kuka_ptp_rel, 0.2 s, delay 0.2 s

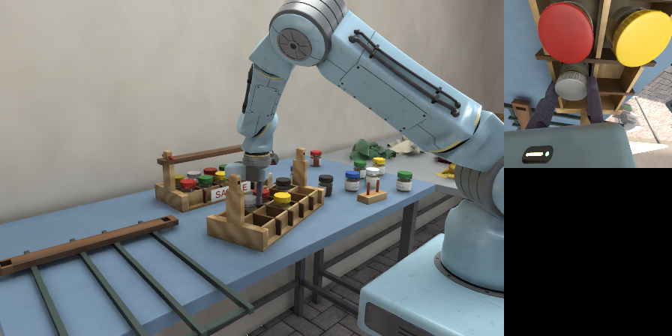R joints -49 51 -54 108 -110 -60 42, 538 116 69, -1 0 -100, -85 -53 0, 44. Torso joints 518. Base. Camera -93 696 383, 72 -64 -26, -67 -75 0

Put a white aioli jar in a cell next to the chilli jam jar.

GRIP(59.3)
